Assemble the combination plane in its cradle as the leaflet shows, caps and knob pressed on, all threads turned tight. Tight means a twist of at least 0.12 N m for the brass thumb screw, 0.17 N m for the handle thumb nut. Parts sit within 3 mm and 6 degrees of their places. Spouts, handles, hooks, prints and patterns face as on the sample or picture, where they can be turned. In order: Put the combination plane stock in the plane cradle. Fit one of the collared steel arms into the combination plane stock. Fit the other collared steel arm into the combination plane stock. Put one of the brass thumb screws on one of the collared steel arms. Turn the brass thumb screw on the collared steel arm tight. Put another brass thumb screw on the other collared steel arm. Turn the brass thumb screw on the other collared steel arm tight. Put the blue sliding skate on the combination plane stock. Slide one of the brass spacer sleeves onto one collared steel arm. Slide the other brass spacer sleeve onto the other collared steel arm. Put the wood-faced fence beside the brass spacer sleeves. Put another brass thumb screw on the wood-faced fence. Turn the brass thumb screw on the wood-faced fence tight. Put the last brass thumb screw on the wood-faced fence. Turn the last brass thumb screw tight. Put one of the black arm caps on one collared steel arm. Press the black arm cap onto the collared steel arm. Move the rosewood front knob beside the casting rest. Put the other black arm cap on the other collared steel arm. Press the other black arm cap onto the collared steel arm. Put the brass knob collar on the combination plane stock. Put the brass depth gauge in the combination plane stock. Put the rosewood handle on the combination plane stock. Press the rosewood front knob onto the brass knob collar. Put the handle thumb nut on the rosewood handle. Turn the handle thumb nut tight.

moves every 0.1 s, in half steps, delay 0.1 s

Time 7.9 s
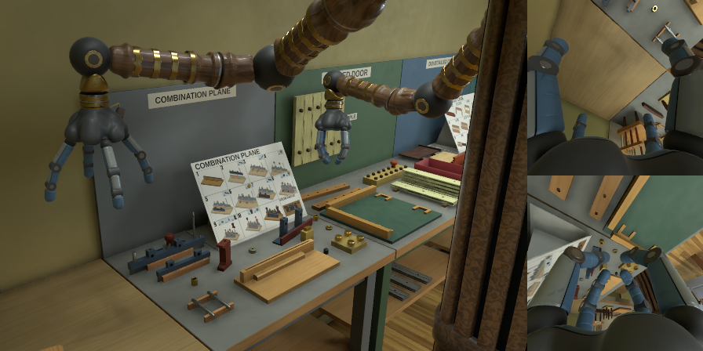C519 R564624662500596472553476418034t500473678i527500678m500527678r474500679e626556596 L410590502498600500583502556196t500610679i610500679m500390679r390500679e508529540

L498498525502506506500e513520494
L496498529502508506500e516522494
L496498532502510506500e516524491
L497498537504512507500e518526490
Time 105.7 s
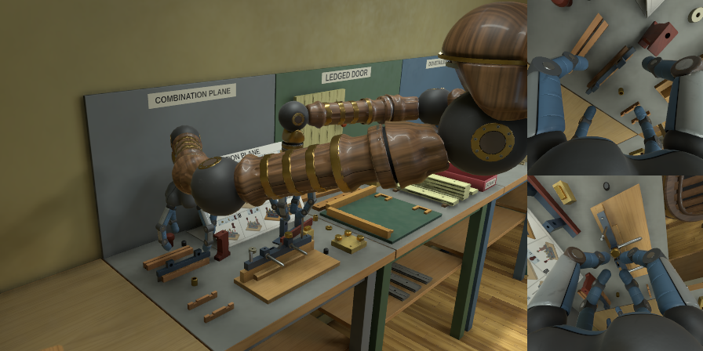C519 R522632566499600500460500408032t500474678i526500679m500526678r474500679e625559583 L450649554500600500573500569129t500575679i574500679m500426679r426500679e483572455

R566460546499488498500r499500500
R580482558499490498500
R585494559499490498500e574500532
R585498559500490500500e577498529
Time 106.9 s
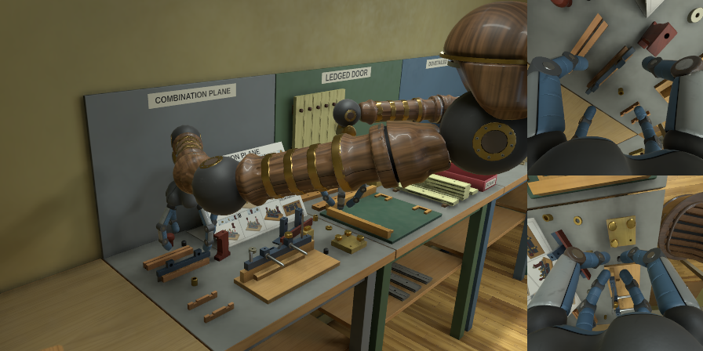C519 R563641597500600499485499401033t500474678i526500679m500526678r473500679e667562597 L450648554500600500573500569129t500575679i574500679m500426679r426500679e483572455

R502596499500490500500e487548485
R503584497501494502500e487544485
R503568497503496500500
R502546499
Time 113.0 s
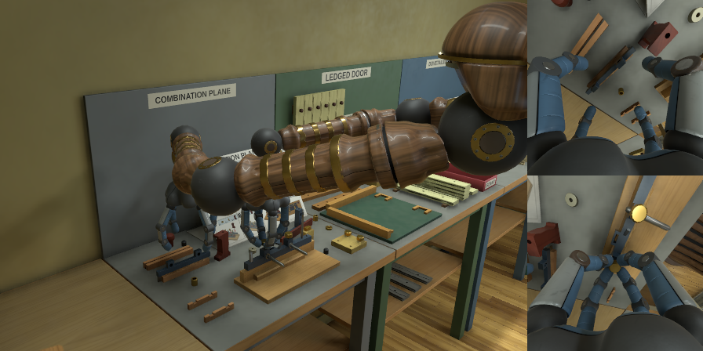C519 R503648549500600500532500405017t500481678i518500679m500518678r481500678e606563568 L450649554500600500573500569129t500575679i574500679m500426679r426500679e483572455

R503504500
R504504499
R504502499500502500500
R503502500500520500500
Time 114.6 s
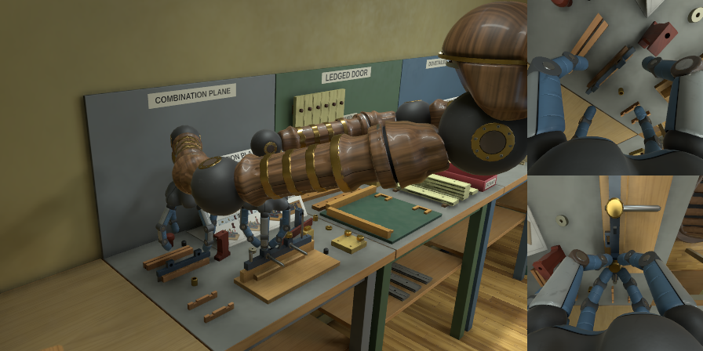C519 R503649549500600500496500400021t500480678i520500679m500520678r479500679e606565567 L450649554500600500573500569129t500575679i574500679m500426679r426500679e483572455

Rt500494500i507500500m500506500r494500500
Rt500491500i510500500m500509500r489500499
Rt500493501r492500500
R503498500t500496501m500505501
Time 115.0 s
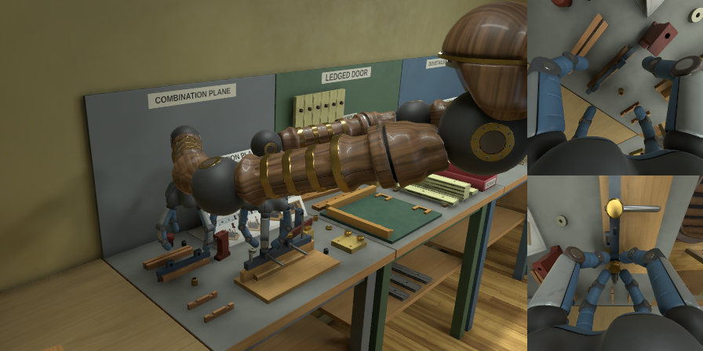C519 R503650549500600500497500400035t500472678i527500679m500527678r472500678e606565567 L450649554500600500573500569129t500575679i574500679m500426679r426500679e483572455

R505498503
R525496520
R538494536m500501500
R512494529
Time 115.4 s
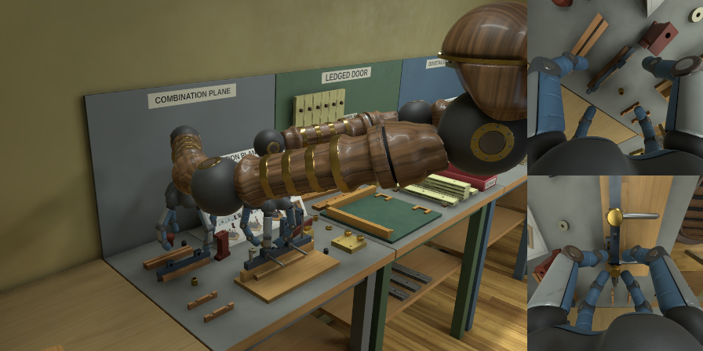C519 R506650552500600501497501400041t500470679i530500679m500530679r469500679e608565569 L450649554500600500573500569129t500575679i574500679m500426679r426500679e483572455

R472496511
R450498500
R446498496m495498499e447488450
R464498483m486494499e462490464
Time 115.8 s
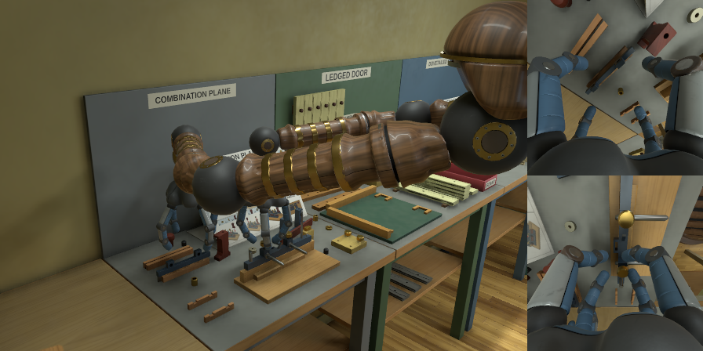C519 R501649554501600499497499400049t500470679i530500679m510538681r469500679e605565567 L450648554500600500573500569129t500575679i574500679m500426679r426500679e483572455

R490498467501502502500m493491497
R502498453i500502500m498498499
R507498449i498505500m501500500
R523498459i497513500
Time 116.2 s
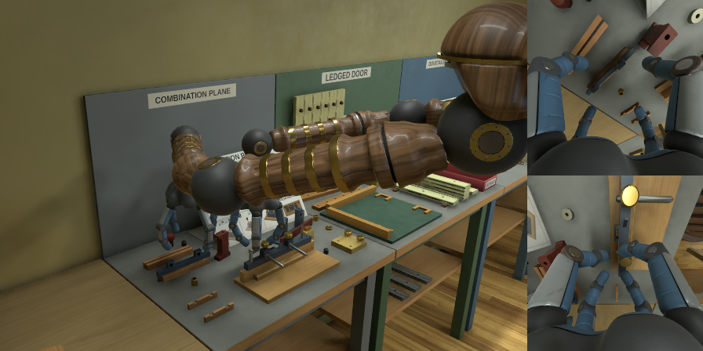C519 R498649550500600500497501400041t500470679i533489679m499530678r469500679e601564563 L450649555500600500573500569129t500575679i574500679m500426679r426500679e483572455

R539498478i492513498
R551498496i496504498
R554500499i499499499e534506531
R537500516t500504498i501498500e522500520
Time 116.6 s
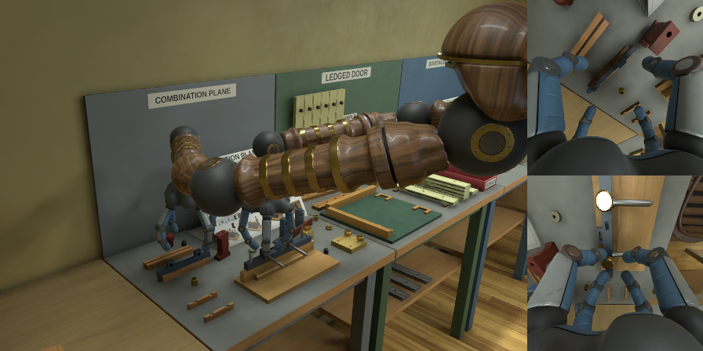C519 R506649545500600501497501400044t500467680i530502678m500530679r469500679e607566568 L450649554500600500572500569129t500575679i574500679m500426679r426500679e483572454

R515498537
R506498547
R502500551r504491499
R484500540r508486498
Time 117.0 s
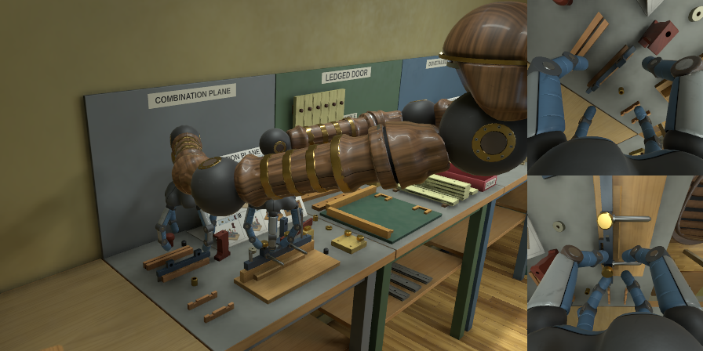C519 R508649551499600500498500400041t500470678i531500679m500530679r461511681e611565572 L450648554500600500572500569129t500575679i574500679m500426679r426500679e483572455

R465500517r509491497
R452498502r502499499
R451496497m495498500
R464498483m489494499r499502501
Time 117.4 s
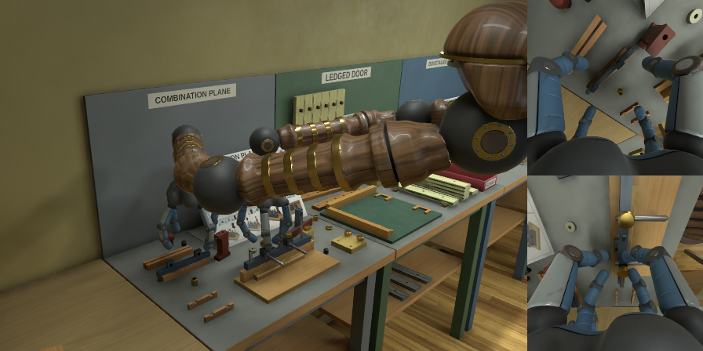C519 R501649555501600499497499400049t500470678i531500679m512539681r471498678e605565567 L451648555500600500573500569129t500575679i574500679m500426679r426500679e484572455

R487500466m492490497
R500500453m495496499e488500486
R507498449i498505500m498499500e492500491
R523498459i496509500m500501500e508506506
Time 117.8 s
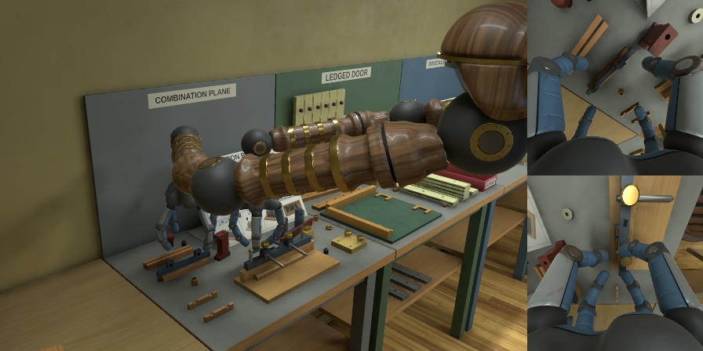C519 R498649549501600501497501400040t500470678i535488679m500530679r470500679e601564562 L450649555500600500573500569129t500575679i574500679m500426679r426500679e483572455

R540500476i492511498e525510523
R551500496i496506499
R555500500i499502500
R537498516i501500500
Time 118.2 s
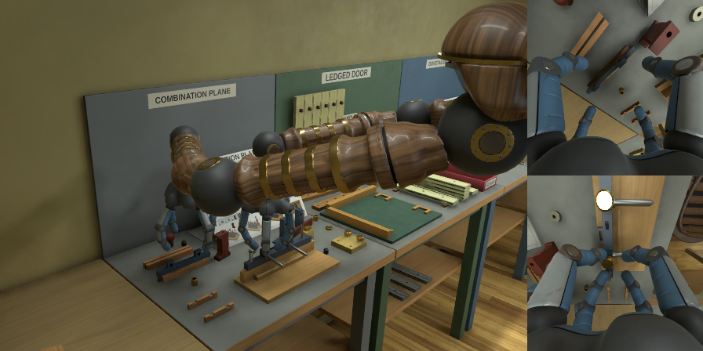C519 R506649545500600501497501400045t500467680i530501679m500531679r470500679e606565568 L450649554500600500572500569129t500575679i574500679m500426679r426500679e483572454

R515498537
R506500547
R502500551r504491498
R486500539r509488497
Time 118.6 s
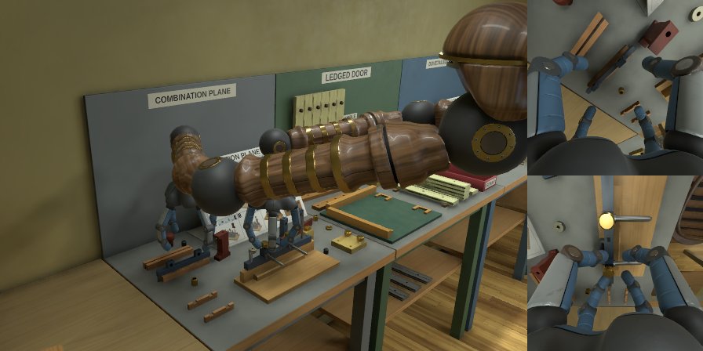C519 R508649551499600500497500400042t500469678i531500679m500531679r461508681e611566571 L450648554500600500572500569129t500575679i574500679m500426679r426500679e483572455

R466498516r509493496
R452496502r502499499
R449496496m495498500r499501501e447490450
R463498481m485494499r498502501e460490463
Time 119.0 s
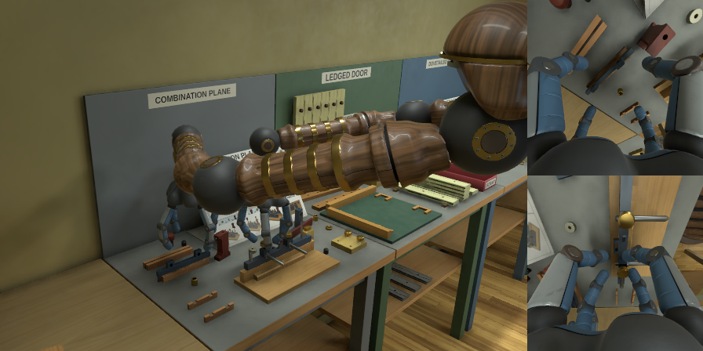C519 R501649555501600499497499400049t500469678i531500679m512538680r471498678e605565567 L451648555500600500573500569129t500575679i574500679m500426679r426500679e484572455

R487500466m489490497
R501498455m496497499
R505498451i497505499m501500500
R523498462i495508499
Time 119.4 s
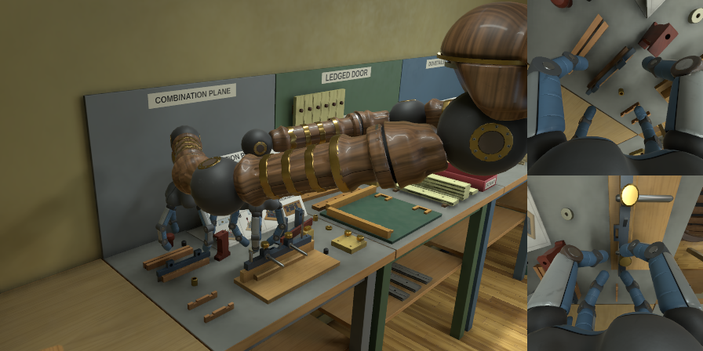C519 R498649549501600500497501400041t500469678i536489680m498530678r469500679e601564562 L450649555500600500573500569129t500575679i574500679m500426679r426500679e483572455

R542498478i491509498
R553498494i496505499
R554500499i500503500e534506531
R536500517i501501500
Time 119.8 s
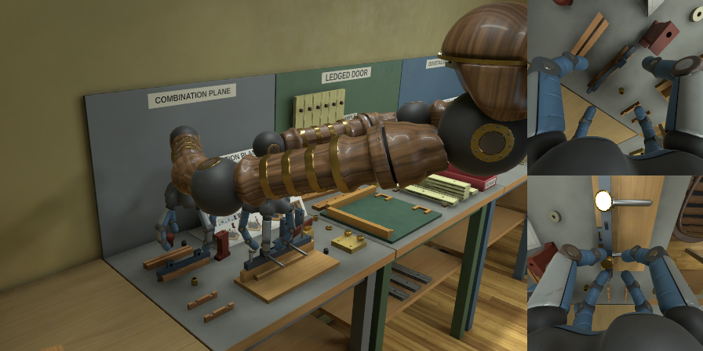C519 R506649545500600501497501400044t500466680i530500678m500530679r469500679e607566568 L450649554500600500572500569129t500575679i574500679m500426679r426500679e483572455

R514498538
R506498547
R502500551r505495499
R486500539r509491498
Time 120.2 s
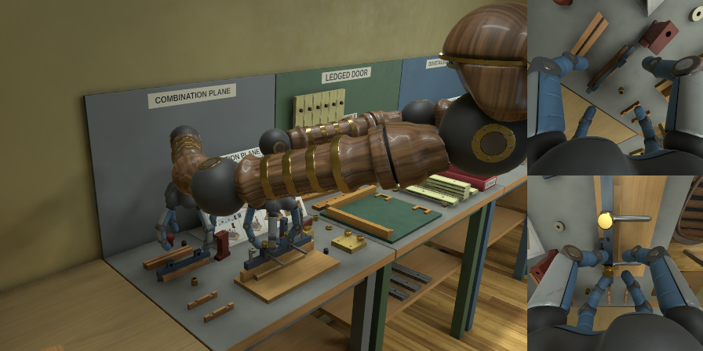C519 R508649551499600500497500400041t500469678i531500679m500530679r461509681e611566572 L450648554500600500572500569129t500575679i574500679m500426679r426500679e483572455

R465498514r509492497
R452496502r502496499
R451498497m495498499r499499500
R464500483m489493499
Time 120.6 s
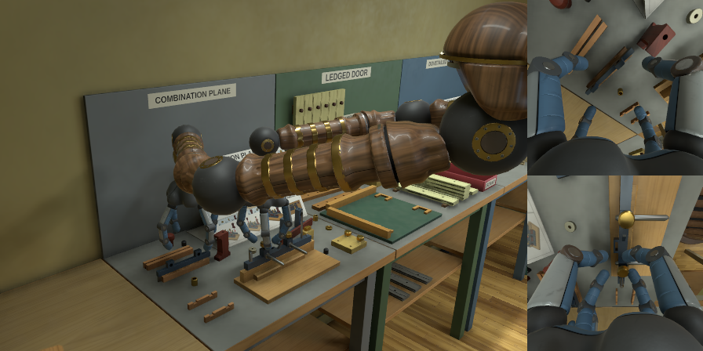C519 R501649555501600499497499400050t500469678i531500679m511539681r471498678e605565567 L451648555500600500573500569129t500575679i574500679m500426679r426500679e483572455

R487500466m492490497e479496478
R502498453m496497499e491498489
R507498449i498505500m499500500e491504489
R523498459i496509500
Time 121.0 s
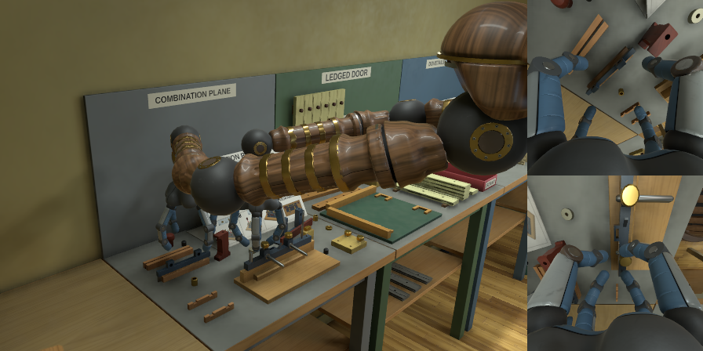C519 R498649549501600501496501400041t500469678i536489680m499530678r470500678e601564562 L450649555500600500573500569129t500575679i574500679m500426679r426500679e483572455

R542498478i491510498
R551500496i496505499
R554500496i499502499
R536498496i501500500
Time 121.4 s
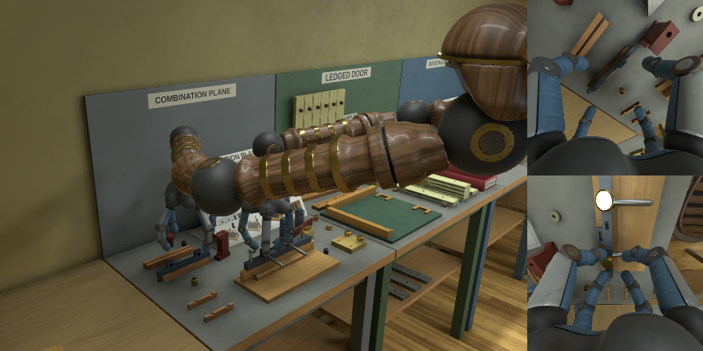C519 R506650545500600501497501400045t500466680i530501679m500530679r470500678e606565568 L450649554500600500572500569129t500575679i574500679m500426679r426500679e483572454

R514498498
hold
hold
hold
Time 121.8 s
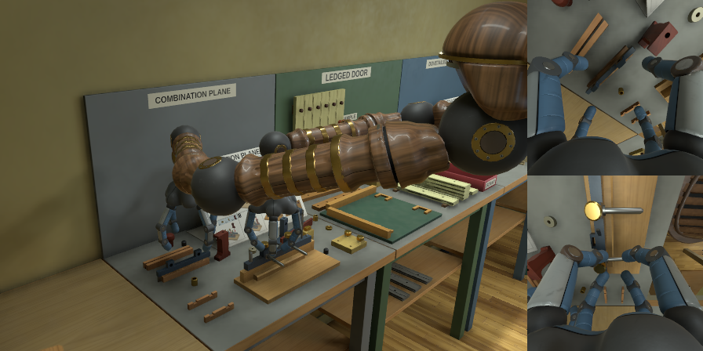C519 R509650544500600500497500400041t500469678i530500679m500530679r468501679e610566570 L450649554500600500573500569129t500575679i574500679m500426679r426500679e483572455

Rr501499500
R505496512
R505496530
R505498546r502496500e504496505
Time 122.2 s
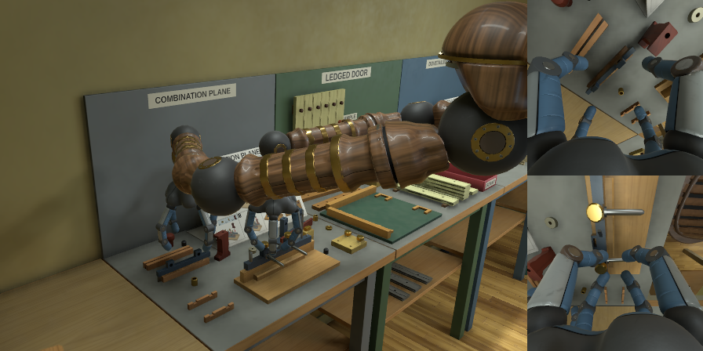C519 R509649546500600500497500400041t500469678i530500679m500530679r468504679e610566570 L450649554500600500573500569129t500575679i574500679m500426679r426500679e483572455

R506500553r503494500e502492506
R495500546r506487499
R476500528r511487496
R457498505r504497498
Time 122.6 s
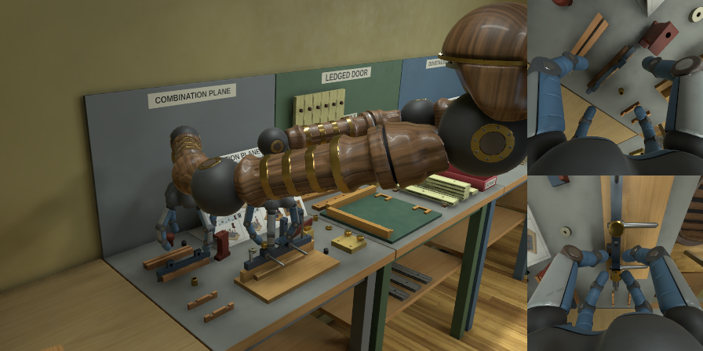C519 R508650554500600500497500400041t500469678i530500679m500530679r467501680e611565572 L450649554500600500572500569129t500575679i574500679m500426679r426500679e483572455

R449498499r499501499
R457498489m488496499r498503500
R476500475m486490497r498502501
R496500459m496495498
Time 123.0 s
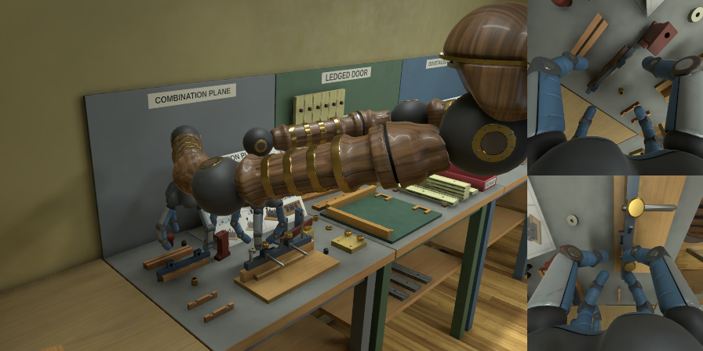C519 R498649553501600500497500400044t500469678i531499679m500533679r470499678e602564563 L450649554500600500573500569129t500575679i574500679m500426679r426500679e483572455

R504498449m500499500
R515500453m502500500e500502497
R532500467i494514499
R548498488i492510498
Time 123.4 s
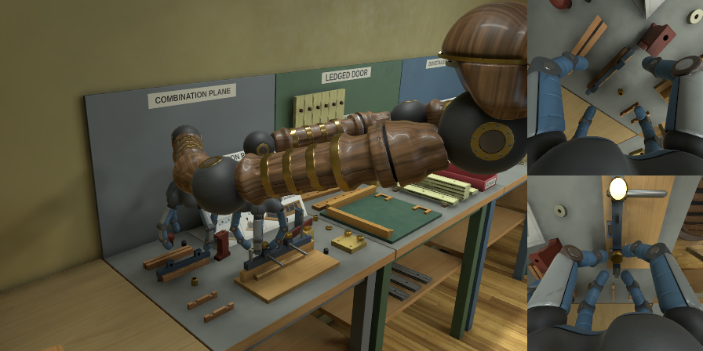C519 R499650545500600500497500400041t500469678i534497680m499530679r469500679e601564563 L450648555500600500573500569129t500575679i574500679m500426679r426500679e483572455

R557500496i498502499
R548500507t500504499i500499500
R526498528t500504499
R509498545t500501500
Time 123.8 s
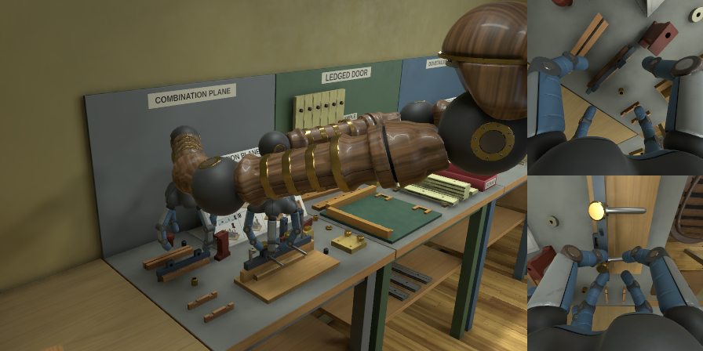C519 R508650546499600500497500400041t500469679i530501679m500530678r467503680e609566570 L450648554500600500573500569129t500575679i574500679m500426679r426500679e483572455

R504500551r504495498
R495500546t500499500r507492498
R477500525r511493496e469490476
R457496505r504496499e449486459
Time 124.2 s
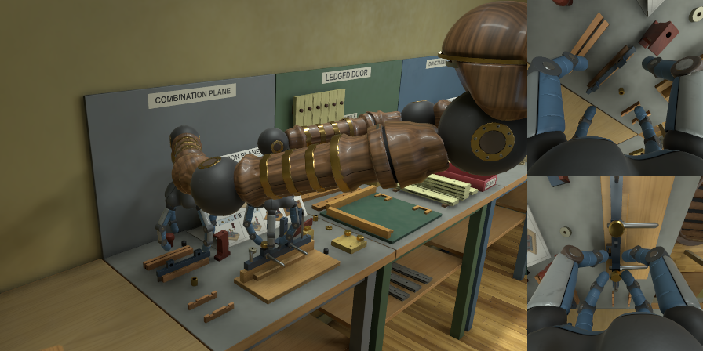C519 R507650555500600499497499400042t500469679i530501679m501531679r469502679e611566571 L450649554500600500573500569129t500575679i574500679m500426679r426500679e483572455

R448496500m496499500r500498500
R457498489m492496500
R476500475m490490498
R496498459m494494498r499501501
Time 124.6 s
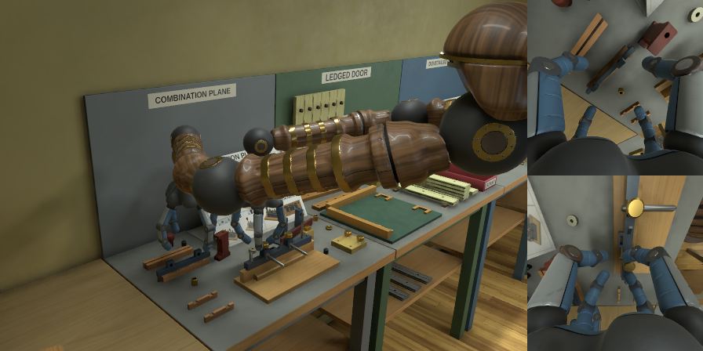C519 R498650553501600500497500400044t500469679i531499679m503533680r470499678e602564563 L450649554500600500573500569129t500575679i574500679m500426679r426500679e484572455

R503496451m497499499
R515498453i497505499
R532500467i493510498
R546500487i492509497e530506529
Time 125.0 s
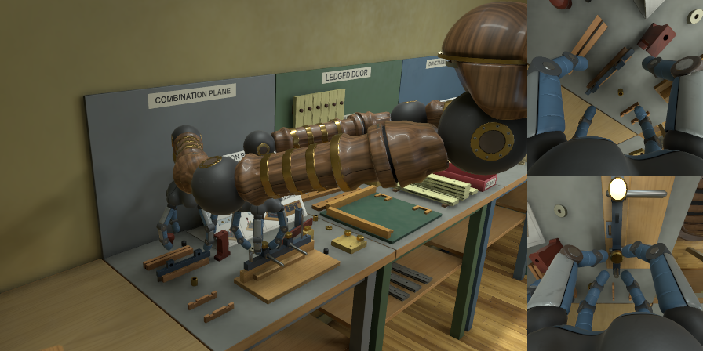C519 R500650545500600500497500400042t500469679i533496680m499530678r469500679e601565563 L450648555500600500573500569129t500575679i574500679m500426679r426500679e483572455

R556500497t500501500i498504500e537504534
R548500507t500505499i501501501
R526498528i501499501
R508498543i501499500r501499499
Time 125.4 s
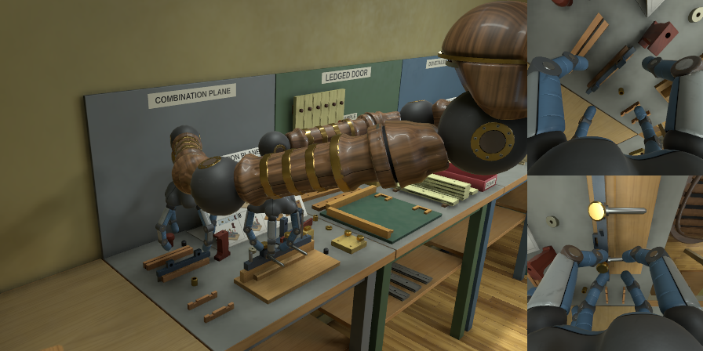C519 R508650546499600500497500400042t500469679i530501679m499531678r467503680e609566570 L450648554500600500573500569129t500575679i574500679m500426679r426500679e483572455

R504500551t500499500r504495499
R495500546t500499500r506492498
R477498525r510493497
R457496505r504496498
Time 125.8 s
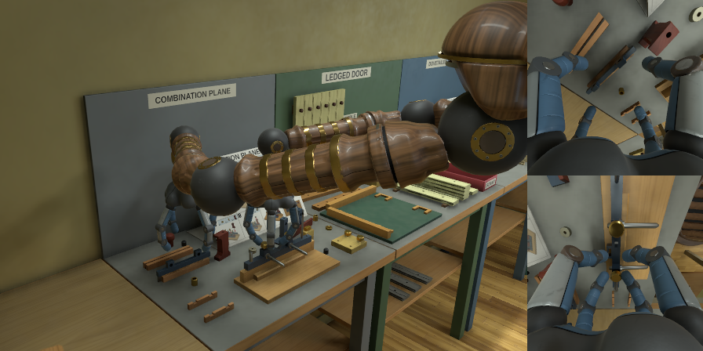C519 R507650555500600499497499400043t500469679i531500679m501532679r468502679e611566571 L450649554500600500573500569129t500575679i574500679m500426679r426500679e483572455

R450498500m496498500r500498500
R455498491m492496500
R475498474m491490498e471494472
R496498459m495494498e486496486
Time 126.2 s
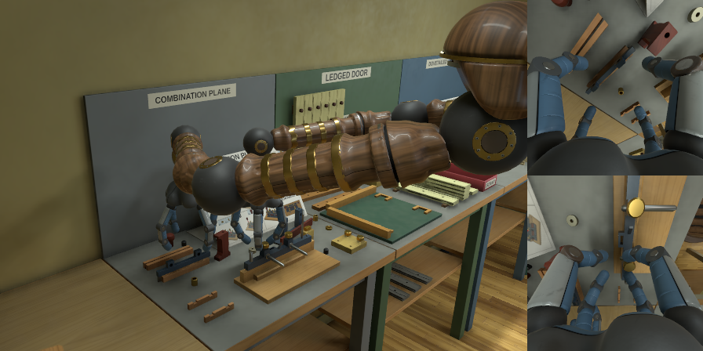C519 R498650553501600500497500400044t500469679i532499679m502533680r470499679e602564563 L450649554500600500573500569129t500575679i574500679m500426679r426500679e484572455

R503498451m497499499
R515498453i497509500m499501500
R534500466i493514498
R548498488
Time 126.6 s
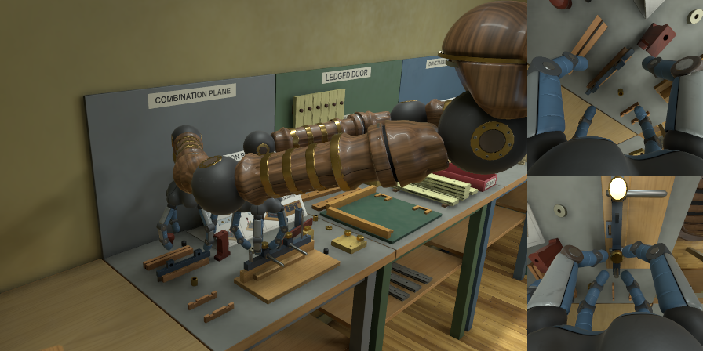C519 R500650545500600500497500400042t500469679i534498680m499530679r470499679e601564563 L450648555500600500573500569129t500575679i574500679m500426679r426500679e483572455

R556500497i498501499
R548500507t500505498i500498500
R525498529t500505498e514498514
R509498545t500501500e506492508
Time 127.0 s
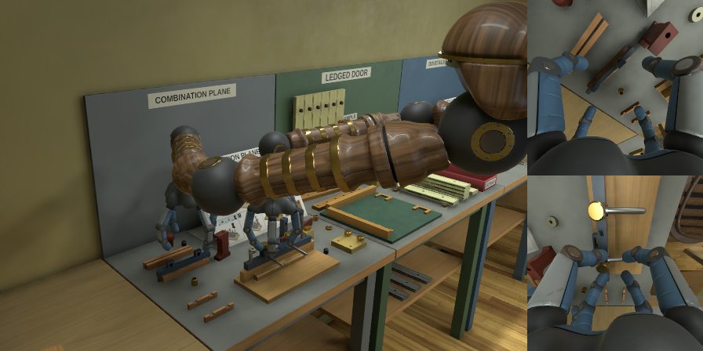C519 R508650546499600500497500400042t500469679i530501678m500531679r467503680e610566570 L450648554500600500573500569129t500575679i574500679m500426679r426500679e483572455

R504498551r504495499
R493500548r505491499
R475500532r509486498
R458498509r506492498
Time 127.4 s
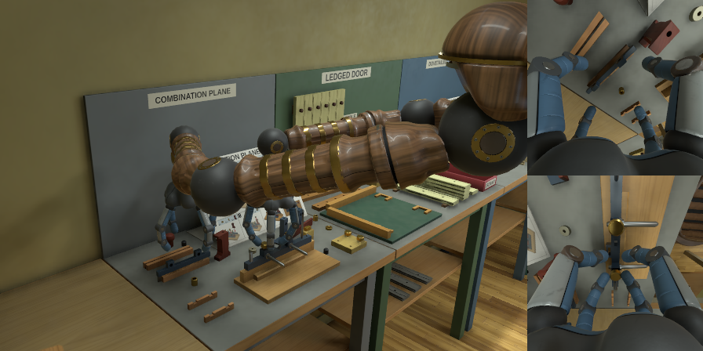C519 R507650554500600500497500400043t500469679i530500678m501532679r468503680e610565571 L450649554500600500572500569129t500575679i574500679m500426679r426500679e483572455

R450496500r501497500
R457498489m489494498r499500500
R474498472m484489497
R493500458
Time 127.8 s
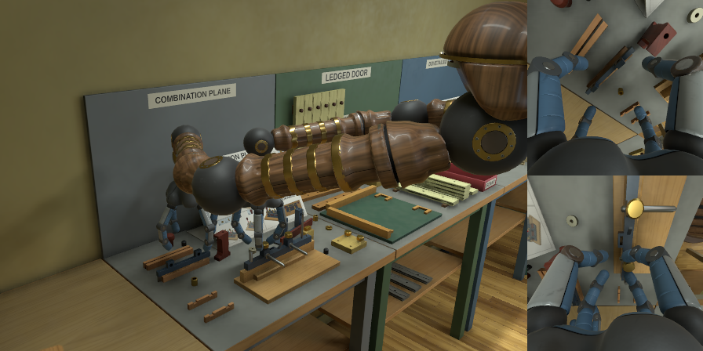C519 R498650553501600500497500400044t500469679i531499679m501533679r470499679e602564563 L450649554500600500573500569129t500575679i574500679m500426679r426500679e484572455

R503498451m500499500e490500488
R516500463i497506500
R535500494i497514500
R537500513i494512499
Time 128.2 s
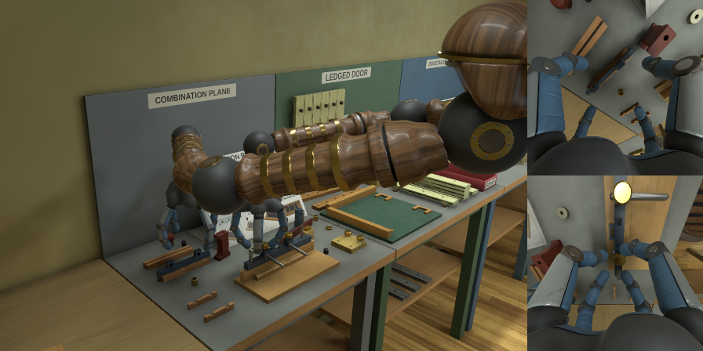C519 R500650547500600500497500400041t500469679i534493680m499530679r470500679e601564563 L450649555500600500573500569129t500575679i574500679m500426679r426500679e483572455

R522500513i497506499m501501500
R508500504i500502500
Ri501500500
hold
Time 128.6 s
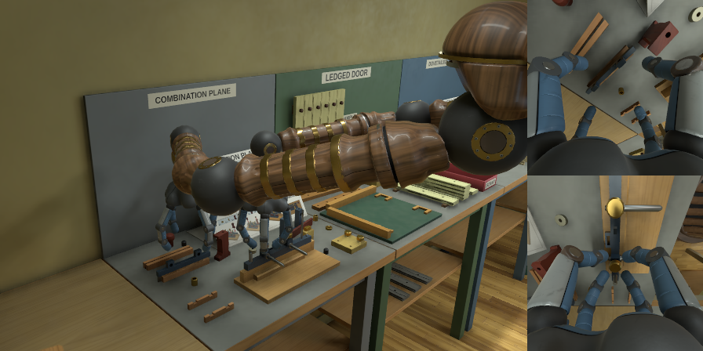C519 R503650549500600500497500400042t500469679i530501679m500531679r470500679e606565567 L450649554500600500572500569129t500575679i574500679m500426679r426500679e483572455

Ri500499500
Rt500503500i497499500m500498500r502500500
Rt500506500i495499500m500496500r505500500
Ri495500500m500496500
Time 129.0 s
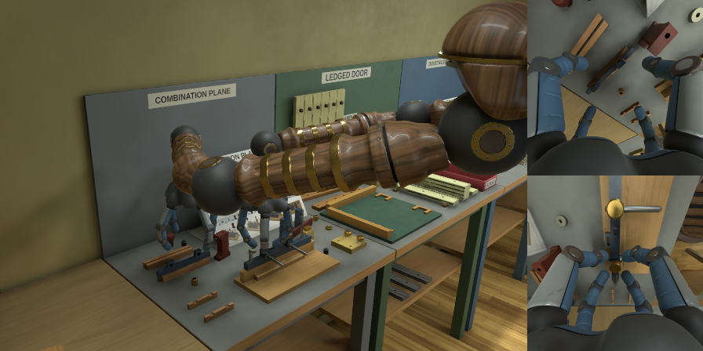C519 R503650549500600500496500400039t500471679i529500679m500530679r470500679e606565567 L450649554500600500573500569129t500575679i574500679m500426679r426500679e483572455

Rt500506500i495500500m500495500r505500500
Rt500506500i495500500m500495500r505500500
Rt500506500i495500500m500495500r505500500
Rt500506500i495500500m500495500r505500500
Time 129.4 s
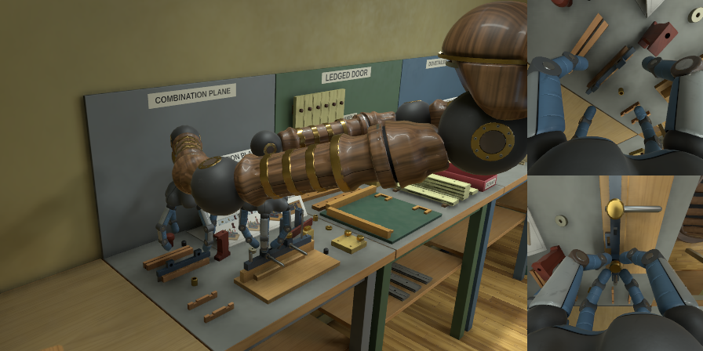C519 R503650549500600500496500400026t500479679i524500679m500524679r476500679e606565567 L450649554500600500573500569129t500575679i574500679m500426679r426500679e483572455

Rt500506500i495500500m500495500r505500500
Rt500501499i494500500m500495500r501500500
Ri494500499m500500499
Rt500513493i485500491m500484491r517500491
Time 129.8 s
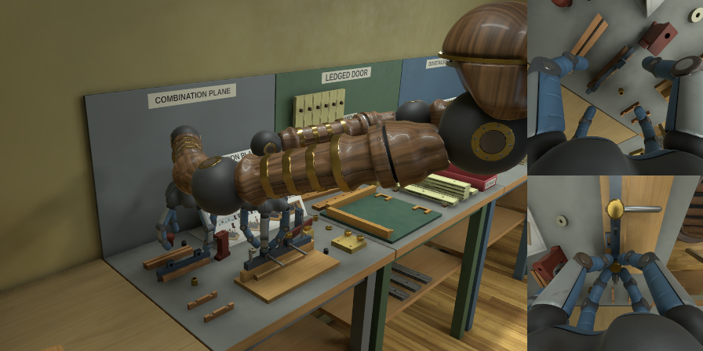C519 R503650549500600500496500400021t500481680i519500680m500522680r479500680e606565567 L450649554500600500573500569129t500575679i574500679m500426679r426500679e483572455

Rt500523487i474500482m500472482r529500482
R502498499500504500500t500524487i471500480m500469481r532500480
R503498497500526500500t500522487
R503496497500550500500t500523486i470500479m499468479r532500479e494504492
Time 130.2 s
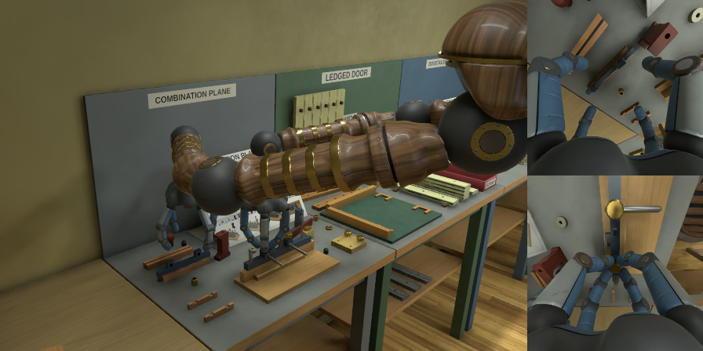C519 R503650550500600500492500400017t500484679i517500678m501521679r481500679e606565567 L450649554500600500573500569129t500575679i574500679m500426679r426500679e483572455

R503496497500560500500t500526483i466501475m497464475r535499475
R503498497500562500500t500525484i467503476m495465476r533497477
R503496497498562501500t500522486i469505479m493468479r530495480e498508494
R503496497498562501500t500525484i465507475m491464476r533494477
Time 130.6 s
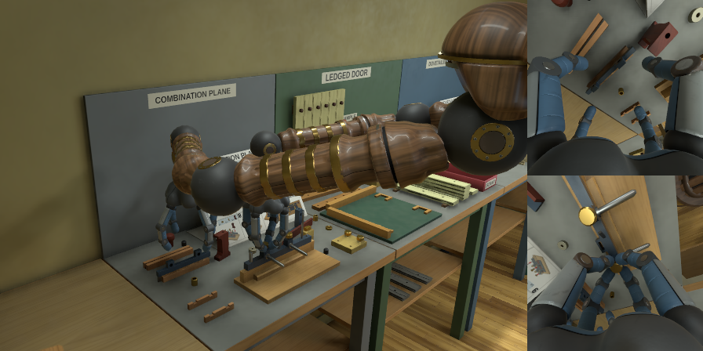C519 R503650549500600500450500414016t500484679i518496678m505520678r483504678e606567567 L450649554500600500573500569129t500575679i574500679m500426679r426500679e483572455

R503496497500562500500t500528482i462508471m490461472r536493474
R503496497500556500500t500529480i460509469m490460470r537492472
R502496496500536500500i460510469m488460470r537490472e494500492
Rt501528480i461512469m486460470r536487472
